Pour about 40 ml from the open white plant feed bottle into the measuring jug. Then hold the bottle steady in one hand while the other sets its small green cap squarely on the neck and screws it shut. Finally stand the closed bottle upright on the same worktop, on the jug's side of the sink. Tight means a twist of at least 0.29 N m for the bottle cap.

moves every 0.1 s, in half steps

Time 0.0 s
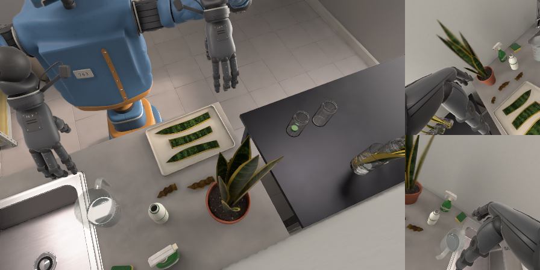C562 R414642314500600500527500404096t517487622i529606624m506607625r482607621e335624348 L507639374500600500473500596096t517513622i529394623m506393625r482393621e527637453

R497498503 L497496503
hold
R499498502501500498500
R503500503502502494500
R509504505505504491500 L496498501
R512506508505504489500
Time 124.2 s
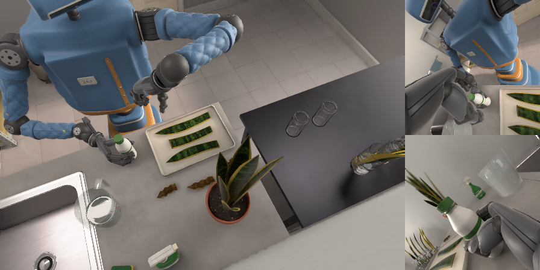C562 R425727353599510514514501401032t516521623i525568624m506570625r485575621e300730384 L457668366495598482589497455059t517491623i527415624m506416624r487460567e518641420

R497504501e501502503
hold
hold
hold
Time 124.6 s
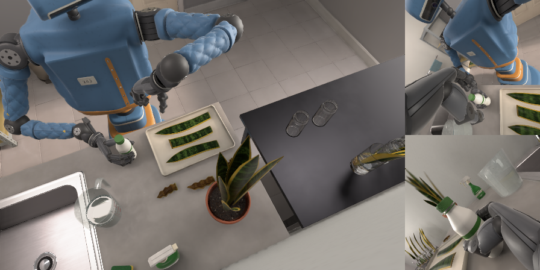C562 R425727353599511514514501401031t517521623i525568624m506570625r485574620e300730384 L457668366495598482589497455059t517491623i527415624m506416624r487460567e518641420

hold
hold
L495496503
L494496500
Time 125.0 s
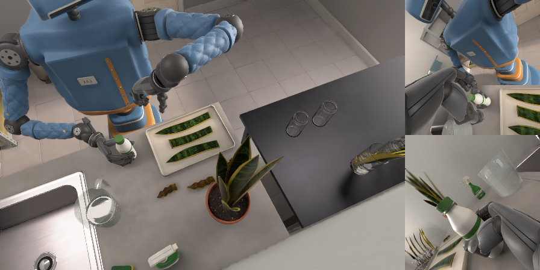C562 R425727353598511514513501401031t517521623i525568624m506570625r485574620e300730384 L456668366495598482589497455059t517491623i527415624m506416624r487460567e518641420

L496498501
hold
hold
hold
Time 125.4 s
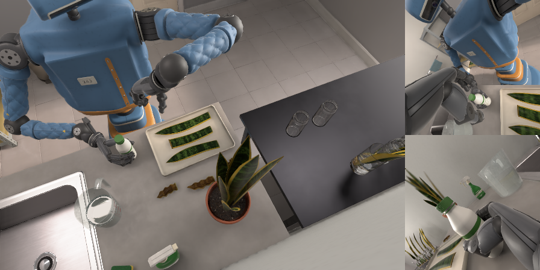C562 R425727353598511514514501401031t517521623i525568624m506570625r485574620e300730384 L456668365495598482589497455059t517491623i527415624m506416624r487460567e518641420

Rt500513498i500491498m500497499r500498500
Rt501500500i500499500m500499500r500499500
Rt500499500i500501500m500501500r500501500
Rt500499500i500501500m500502500r500502500
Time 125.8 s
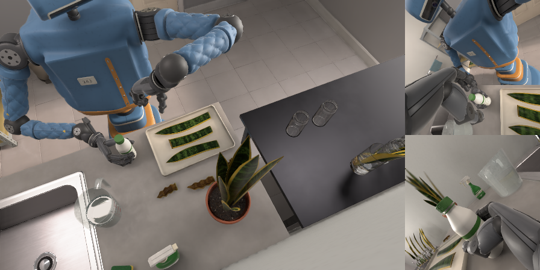C562 R425728353598511514514501401036t518518623i526570625m506571625r485575621e300730384 L456668365495598482589497455059t517491623i527415624m506416624r487460567e518641420

R499500502t499500500i500502500m500503500r500503500
Rt500499500i500502500m500503500r500503500
Rt499492500i501511500m500509500r499508500
Rt499486500i502516500m500514500r499513500
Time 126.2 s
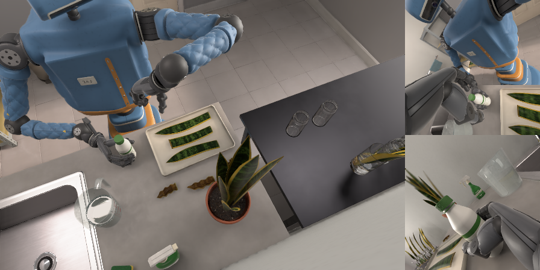C562 R425728353598511513513501401048t517514623i526577625m506578625r484581621e300731385 L456668365495598482589497455059t517491623i527415624m506416624r487460567e518641420

Rt500483501i502519500m500517500r499516500
Rt500485501i501516500m500516500r499514500
Rt500492500
Rr500502500
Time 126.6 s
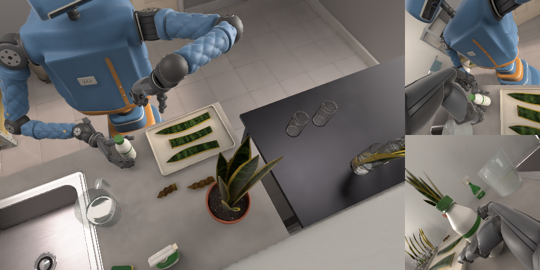C562 R425728353599511513513501401082t517497624i528596625m506596625r483597621e300731385 L456668365495598482589497455059t517491623i527415624m506416624r487460567e518641420

R496496501
R487496500
R475494499
R463490497
